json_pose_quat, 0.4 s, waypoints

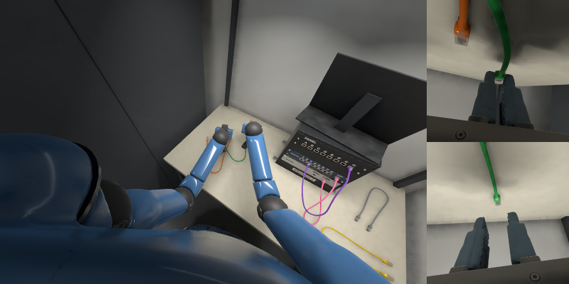R 709 0 77, 67 3 -74, -5 100 0, 27. L 694 141 40, 79 7 -62, -8 100 0, 11. Base. Camera 100 23 742, 56 19 -81, 32 -95 0
{"right": {"position": [0.709, 0.000, 0.077], "rotation": [0.361, -0.021, 0.932, 0.008], "gripper": 0.027}, "left": {"position": [0.694, 0.141, 0.040], "rotation": [0.438, -0.039, 0.898, 0.018], "gripper": 0.011}, "base": [0.000, 0.000, 0.000]}

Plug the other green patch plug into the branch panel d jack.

{"right": {"position": [0.747, 0.002, 0.040], "rotation": [0.419, -0.004, 0.908, 0.001], "gripper": 0.019}, "left": {"gripper": 0.005}}
